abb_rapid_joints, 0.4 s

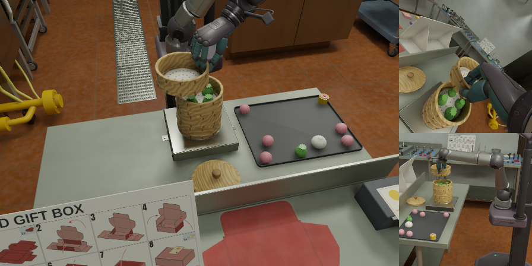R joints -68 34 -80 79 -13 70 69, 556 -4 284, 9 -23 -97, 36 -90 25, 3, tips 16 35 124, 20 55 126, 4 51 123, -13 49 122, -28 55 109. Torso joints 535. Base. Camera 1258 -171 775, -68 14 -72, 21 98 0
MoveAbsJ [-68.1,34.3,-79.6,79.4,-12.7,69.5,68.6], vmax, fine, tool0;
g_MoveTo 2.9;
Set_thumb [16.0,34.9,124.3];
Set_index [20.2,54.6,125.8];
Set_middle [3.9,51.0,123.0];
Set_ring [-13.2,49.1,122.1];
Set_little [-28.3,55.1,109.1];
Set_torso [535.5];
Set_base [0.0,0.0,0.0];

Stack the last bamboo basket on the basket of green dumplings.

MoveAbsJ [-76.7,37.9,-81.7,83.0,-11.1,72.6,74.9], vmax, fine, tool0;
g_MoveTo 0.0;
Set_thumb [14.3,55.9,116.4];
Set_index [19.7,39.8,119.8];
Set_middle [4.0,50.1,122.8];
Set_ring [-12.4,45.9,120.6];
Set_little [-28.8,54.5,109.0];
Set_base [0.2,0.0,0.0];
